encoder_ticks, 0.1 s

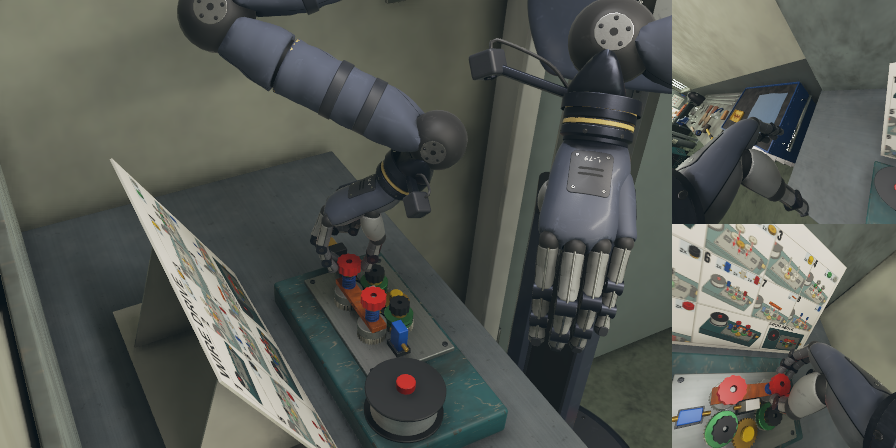R joints 55 62 -113 136 -150 106 -9, 253 -323 1006, 0 1 -100, 14 -99 -1, 29, tips 15 25 125, 24 70 125, 6 69 126, -10 40 66, -22 39 60. L joints 94 7 -94 101 -123 89 -85, 502 -78 1239, 0 0 -100, -100 0 0, 96, tips 15 12 123, 21 -106 124, 4 -106 125, -13 -107 122, -28 -104 102. Torso joints 931. Camera 1074 -126 1739, -76 -20 -62, -26 97 0
2669,2751,761,3597,344,3252,1943,29,15,25,125,24,70,125,6,69,126,-10,40,66,-22,39,60,3120,2131,981,3202,644,3062,1086,96,15,12,123,21,-106,124,4,-106,125,-13,-107,122,-28,-104,102,931

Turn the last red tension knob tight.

2650,2735,819,3570,435,3274,2034,12,16,40,120,23,63,123,6,62,123,-10,40,63,-21,39,57,3119,2132,981,3201,643,3061,1085,96,15,12,123,21,-106,124,4,-106,125,-13,-107,122,-28,-104,102,931
